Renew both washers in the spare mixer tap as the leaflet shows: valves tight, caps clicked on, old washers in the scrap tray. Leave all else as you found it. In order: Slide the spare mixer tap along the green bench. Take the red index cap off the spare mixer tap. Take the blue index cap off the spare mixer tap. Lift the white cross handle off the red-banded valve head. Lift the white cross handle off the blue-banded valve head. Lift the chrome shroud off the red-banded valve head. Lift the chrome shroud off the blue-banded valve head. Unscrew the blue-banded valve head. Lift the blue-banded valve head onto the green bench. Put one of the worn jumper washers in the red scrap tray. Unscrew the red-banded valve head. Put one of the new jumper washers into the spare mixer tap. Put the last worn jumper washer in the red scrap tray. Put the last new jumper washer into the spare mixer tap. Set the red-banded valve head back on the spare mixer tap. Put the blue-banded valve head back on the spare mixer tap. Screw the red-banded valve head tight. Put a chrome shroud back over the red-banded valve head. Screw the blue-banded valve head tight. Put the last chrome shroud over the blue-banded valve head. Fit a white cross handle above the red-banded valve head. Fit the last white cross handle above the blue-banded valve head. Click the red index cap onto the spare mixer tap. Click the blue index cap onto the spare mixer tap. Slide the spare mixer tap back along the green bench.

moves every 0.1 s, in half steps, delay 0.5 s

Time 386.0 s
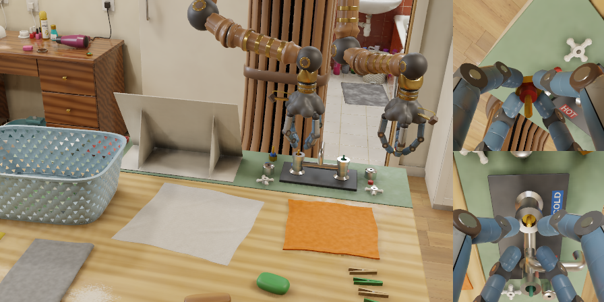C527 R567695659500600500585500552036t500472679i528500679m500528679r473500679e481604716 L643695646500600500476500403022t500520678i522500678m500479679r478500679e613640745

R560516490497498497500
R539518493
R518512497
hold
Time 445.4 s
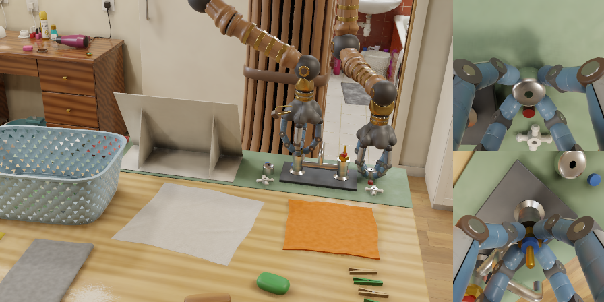C527 R564702659500600500537500593022t500481678i521500679m501524679r478501678e481587703 L627721658500600500584500555034t500528678i528500678m501475678r475500679e616641761

R504500501498600499500t503518489i478507487
R506500499498602499500t503519489i477507487m500472483e507530524
R506500499498602499500t503519489 Lt501488494i484498492m498518491r520502490
R504500498498602499500t503519489
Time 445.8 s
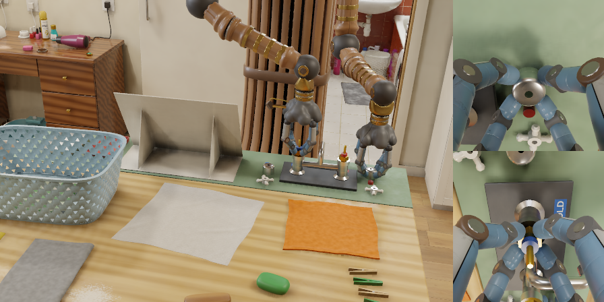C527 R564703659499600500590500544022t500481678i521500679m501523678r478501678e480592707 L627721658500600500584500555034t500528678i528500678m501475678r475500679e616641761

R504500498498602499500t503519488e511530524
R504500498497602500500t503519488
R503500497497602500500t503519488i477506486
R503500497497602500500t503520488e514530527
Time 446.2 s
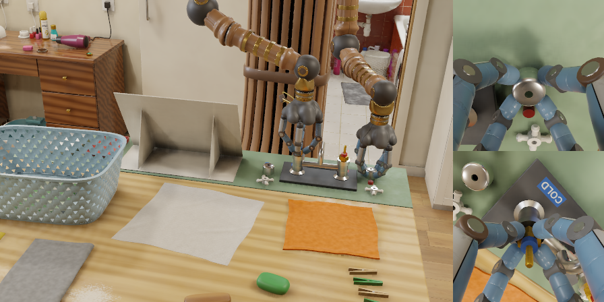C527 R564703660499600501595501469022t500480678i521499679m500522678r478500678e481599712 L627721658500600500584500555034t500528678i528500678m501475678r475500679e616641761

R503500497497604500500t503520488
R501498498497604500500t503520489m503473484e517526527
R500498497496602499500t503519488i478506487
R500500497497592500500t502519488
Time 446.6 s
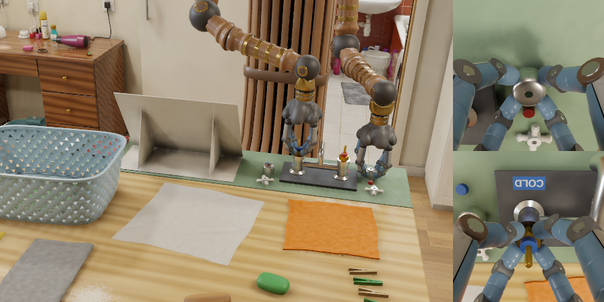C527 R564703660499600501546501411022t500480678i520499679m499522678r478499679e483606718 L627721658500600500584500555034t500528678i528500678m500475678r474500679e616641761

R498500499498554499500t502519488e511510512
R498498499498518499500t502519488i478505487
Rt502519489r524498486
Rt502519489
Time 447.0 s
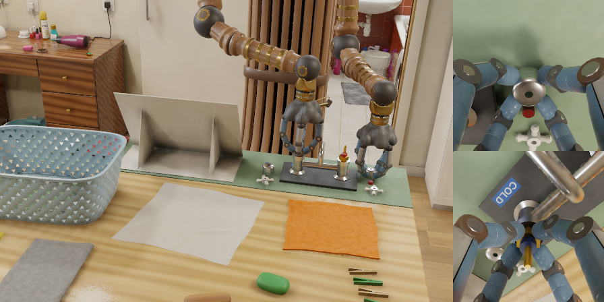C527 R565703660499600501469501405022t500480678i520500678m499522678r477499679e486613724 L627721658500600500584500555034t500528678i528500678m500475678r474500679e616641761

R498500499t502514492i484504491m503480489r517499491 Lt501488494i485499493m500518491r521500489
R498500499497498500500t500504498i495501498m501494497r505500498
R497498500t500499500i501500500m500501500r499500500 Lt501488494
R497498500498498499500t500499500i501500500m500501500r499500500 Lt501488494
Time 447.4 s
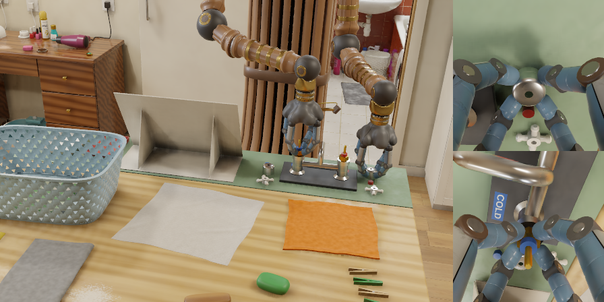C527 R565703659500600501431501427022t500480678i520500678m499523678r477499679e488616728 L627721658500600500584500555034t500528678i528500678m500475678r474500679e616641761

R496498502500496500500t500499500i502501500m500502500r499500500 Lt501488494
R495498503500494500500t500498499i502501499r498500499 Lt501488494
R496498505500486500500t500494499i508501499m501506499r494500499 Lt501488494
R496498505500466500500t500491500i510500500m501506500r494501500 Lt501488494
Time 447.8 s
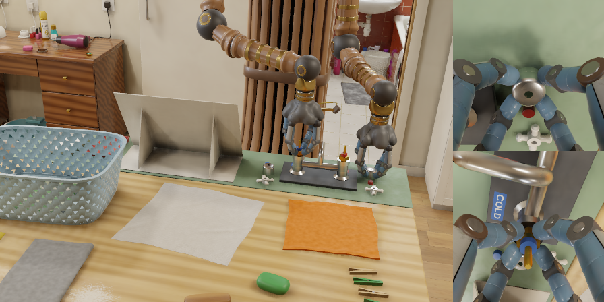C527 R565703659500600500432500427024t500479678i520500679m498523679r476499679e488616728 L627721658500600500584500555034t500528678i528500678m500475678r475500679e616641761

R497496503500444500500t500492500m501505500 Lt501488494
R499498502500424500500t500496501i504500501e486476473 Lt501488494
R500498503500408500500m501501500 Lt501488494
R499498502500400500500t500501501e484468469 Lt502488494
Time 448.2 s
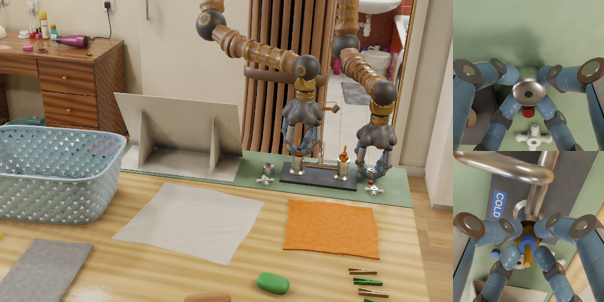C527 R564703659500600500435500424029t500476678i523500678m498525679r474499679e487616728 L627721658500600500584500555034t500528678i528500678m501475678r475500679e616641761

R499498502500400500500t500501500 Lt502488494
R499496502501400498500e488466467 Lt502488494r520501489
R500498503501400498500 Lt502488494
R499498502500400500500 Lt502488494m499519490
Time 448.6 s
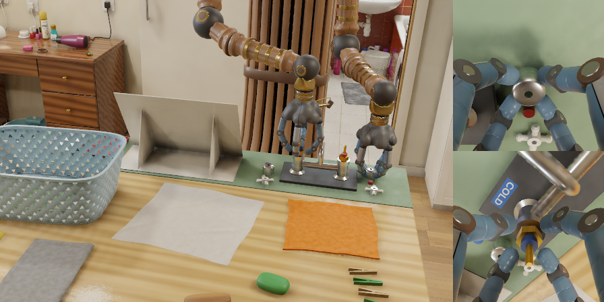C527 R564703659499600500477500403043t500468678i532500679m499531679r469500679e485613725 L627721658500600500584500555034t500528678i528500678m501475678r475500679e616641761

R497498503500400500500e496464471 Lt502488494
R497496503501400498500 Lt502488494
R499496502501400498500 Lt502488494
R499498502500400500500e503466471 Lt502488494
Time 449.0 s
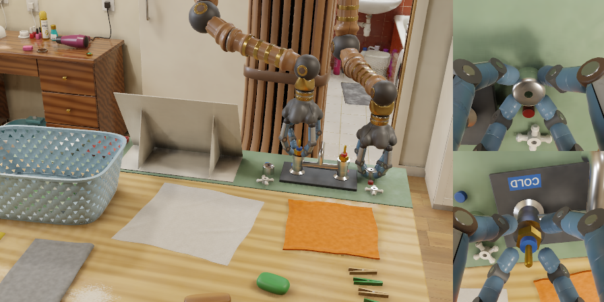C527 R564702659500600500552500415042t500469679i532500679m500531679r469500679e482607718 L627721658500600500584500555034t500528678i528500678m501475678r475500678e616641761

R499498502500402500500 Lt502488494
R497498503500402500500 Lt502488494m498519490
R499498504500400500500e507470475 Lt502488494
R500496503500400500500 Lt502488494
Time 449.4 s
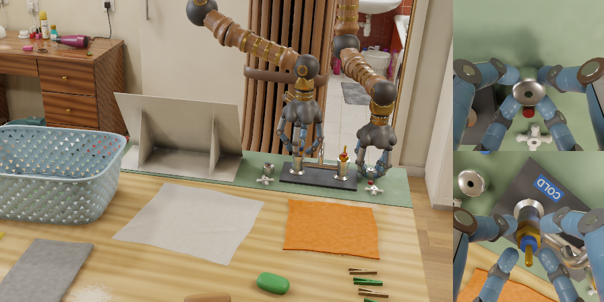C527 R564703660500600500597500475042t500469679i532500679m500531679r469500679e480600712 L627721658500600500584500555034t500528678i528500678m501475678r475500678e616641761

R499496502500400500500 Lt502488494
R499498502500402500500e510472482 Lt502488494
R497498503500404500500 Lt502488494
R499498502500406500500 Lt502488494
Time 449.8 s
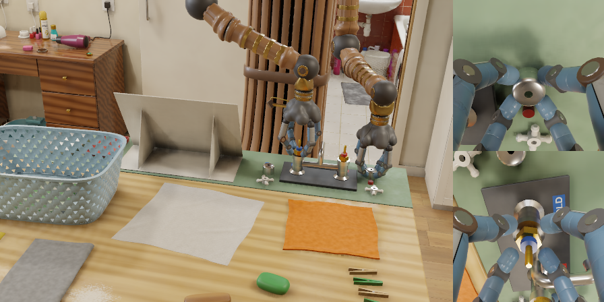C527 R564703660500600500587500550042t500469679i532500679m500531679r469500679e479593707 L627721658500600500584500555034t500528678i528500678m500475678r475500678e616641761

R499498504500406500500e511476483 Lt502488494
R497496503500404500500 Lt502488494
R499498502500404500500 Lt502488494
R500498503500406500500e513480487 Lt502488494
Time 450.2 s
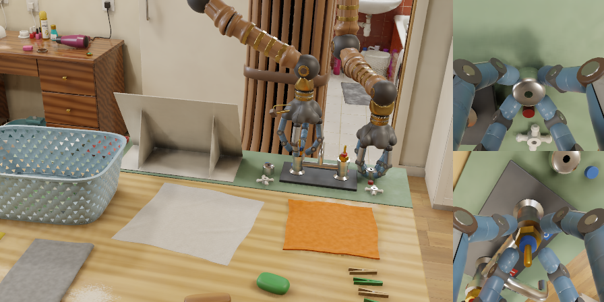C527 R564702659500600500528500596042t500469679i532500679m500531679r469500679e481586703 L627721658500600500584500555034t500528678i528500678m500475678r475500678e616641761

R499498504500406500500 Lt502488494
R499496502500434500500 Lt502488494
R497498503500474500500 Lt502488494
Lt502488494m499519490
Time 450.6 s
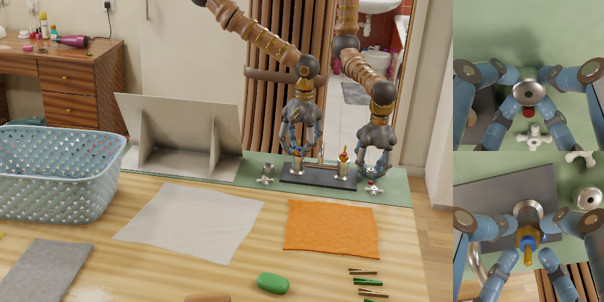C527 R564702659500600500456500590042t500469679i532500679m500531679r469500679e482580699 L627721658500600500584500555034t500528678i528500678m500475678r475500678e616641761

Lt502488494
Rt500501500i499500500r501500500 Lt502488494i485498494r521502489
Rt500505500i495500500m500496500r505500500 Lt502488494
R499498502501502498500 Lt502488494
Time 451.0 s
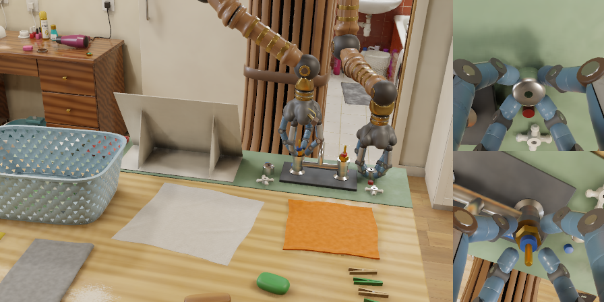C527 R564702659500600500415500552042t500469679i532500679m500531679r469500679e484577697 L627721658500600500584500555034t500528678i528500678m500475678r475500678e616641761

Rt500505500i495500500m500496500r506500500 Lt502488494
R499498502500502500500t500505500i494500500m500495500r506500500 Lt502488494
R500500503t500505500i495500500r506500500 Lt502488494
R500500503500502500500t500505500i494500499m500495500r501500499 Lt502488494
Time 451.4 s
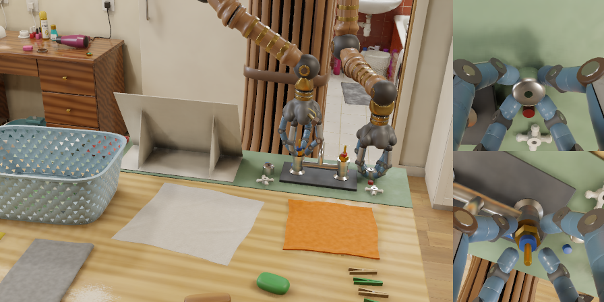C527 R564702660500600500415500552042t500469679i531500679m500531679r469500679e484577697 L627721658500600500584500555034t500528678i528500678m500475678r475500678e616641761

R499498502500514500500t500499500i499500499m500495500 Lt502488494
R497500503500530500500t500499500m500495500 Lt502488494r521501489
R497500503500552500500t500503499i496500499m500498499r504499499e500508503 Lt502488494
R499498504500574500500t500511496i486500494m500488494r515499494 Lt502488494
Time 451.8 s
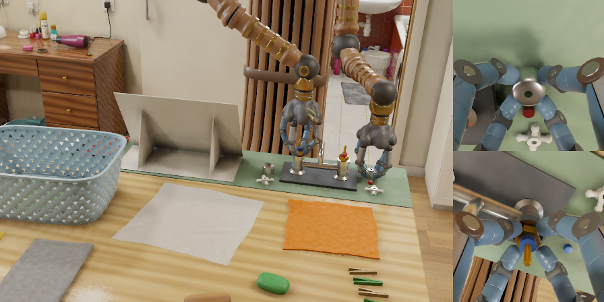C527 R564702659500600500415500553030t500476679i525500679m500526679r475500680e484577697 L627721658500600500584500555034t500528678i528500679m500475678r475500678e616641761

R500498503499588502500t500517491i477500488m499480487r523500488 Lt502488494
R500498503499596502500t500520489i474500484m499474484r527500484e497522513 Lt502488494
R499498504500598500500m498475484r525500485 Lt502488494
R497498503498598499500t500518490i475499485e494522513 Lt502488494
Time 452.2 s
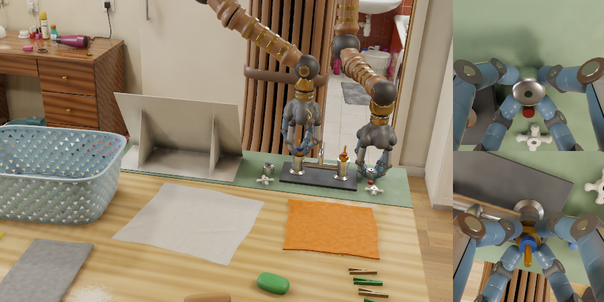C527 R564703659500600501425500567026t500476679i524500679m501522679r475500679e483578698 L627721658500600500584500555034t500528678i528500679m500475678r475500678e616641761

R497498503500596500500 Lt502488494
R499498504500596500500 Lt502488494
R500498503500598500500e499526517 Lt502488494
R499498502500598500500 Lt502488494
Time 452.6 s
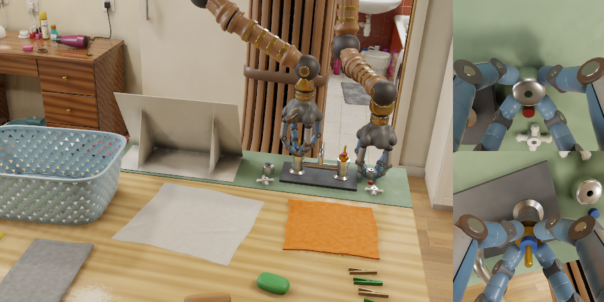C527 R564703659500600500485500599022t500479679i521501678m502521678r478500678e482581700 L627721658500600500584500555034t500528678i528500679m500475678r475500678e616641761

R499498502500598500500 Lt502488494
R499498502500598500500m497476486r524501486e500528518 Lt502488494
R499498502499598502500 Lt502488494
R500498503499596502500 Lt502488494
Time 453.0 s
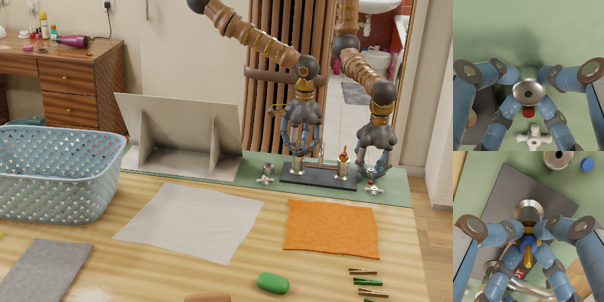C527 R564703659500600500556500583022t500479679i521501678m502521678r478500678e480587703 L627721658500600500584500555034t500528678i528500679m500475678r475500678e616641761

R499498502500598500500e504528521 Lt502488494
R499498502498600499500 Lt502488494i484499493
R499498502498602499500m496476485 Lt502488494
R499498502500602500500e511530524 Lt502488494
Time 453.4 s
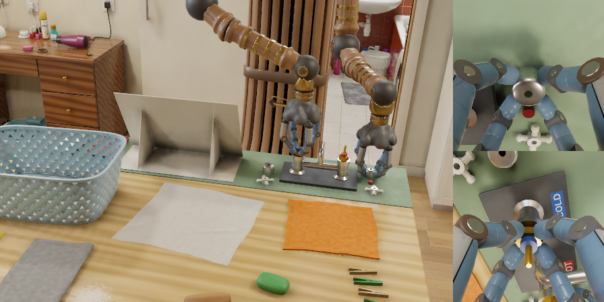C527 R564703659500600500598500522022t500479679i521501678m502521678r478501678e480593708 L627721658500600500584500555034t500528678i528500679m500475678r475500678e616641761

R499498502500602500500 Lt502488494
R499498502499602502500e513528526 Lt502488494
R499498502499602502500 Lt502488494
R499498502498602499500e514528527 Lt502488494
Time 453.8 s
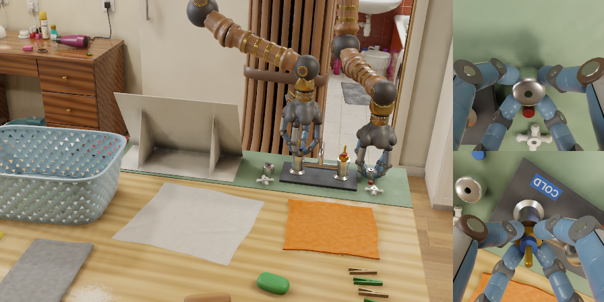C527 R564703660500600500586500448022t500479679i521501678m502521678r478501678e480600713 L627721658500600500584500555034t500528678i528500679m500475678r475500678e616641761

R497498503498602499500 Lt502488494
R497498503499602502500t501518489i475498485m495477486r524502486e518526525 Lt502488494
R497498503499592502500 Lt502488494
R497498503499554502500 Lt502488494
